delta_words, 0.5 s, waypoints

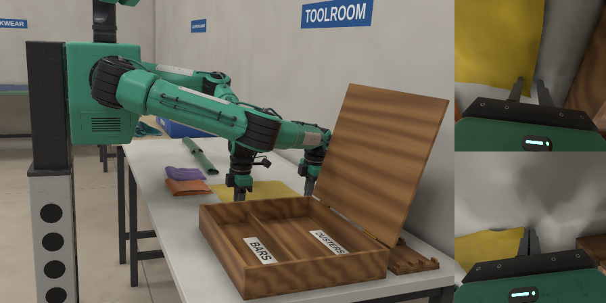R 293 496 1400, -7 100 5, 24 7 -97, 2. L 56 512 1310, -1 100 3, 26 3 -97, 31. Base. Camera 1378, 1 24 97, 100 -4 0

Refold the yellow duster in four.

R right 0 tipaway 0 close 2 L left 22 near 6 B500500500
